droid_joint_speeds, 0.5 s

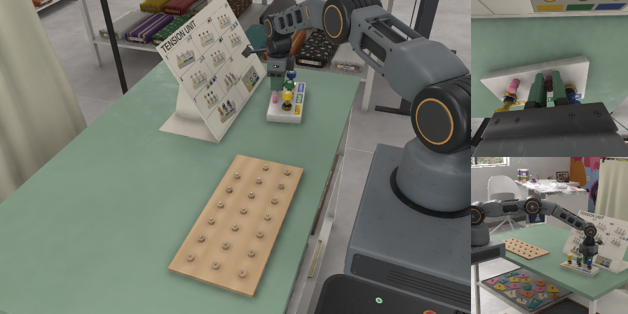R joints 43 73 45 0 62 -55, 515 -427 51, 0 0 -100, 20 -98 0, 14. Torso joints 496. Base. Camera 153 664 701, 33 -70 -63, -92 -40 -4

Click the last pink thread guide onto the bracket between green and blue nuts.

[0.00, -0.02, 0.01, 0.00, 0.00, 0.00, 0.92, 0.000, 0.000, 0.000, 0.000]
